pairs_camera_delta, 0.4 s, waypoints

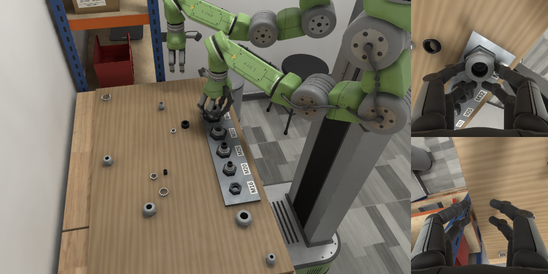R -105 -271 1276, -1 69 73, 0 73 -69, 37, tips 19 -26 147, 18 27 146, -18 26 146, -18 -26 147. L 37 -85 1154, -1 69 72, 79 -44 43, 44, tips 18 30 146, 18 -30 146, -18 -11 141, -18 12 141. Base. Camera 832, 1 -69 -72

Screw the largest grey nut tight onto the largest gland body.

R: position x=+0 y=+0 z=+0 thumb thumb_x=+0 thumb_y=+0 thumb_z=+0 index index_x=+0 index_y=+0 index_z=+0 middle middle_x=+0 middle_y=+0 middle_z=+0 ring ring_x=+0 ring_y=+0 ring_z=+0 | L: position x=-11 y=+4 z=-1 rotation rx=-0.3 ry=+26.3 rz=+27.4 grip=-15 thumb thumb_x=+0 thumb_y=-19 thumb_z=-5 index index_x=+0 index_y=+26 index_z=-7 middle middle_x=+0 middle_y=+5 middle_z=-2 ring ring_x=+0 ring_y=-6 ring_z=-2 | base forward=+0 left=+0 turn_left=+0.0
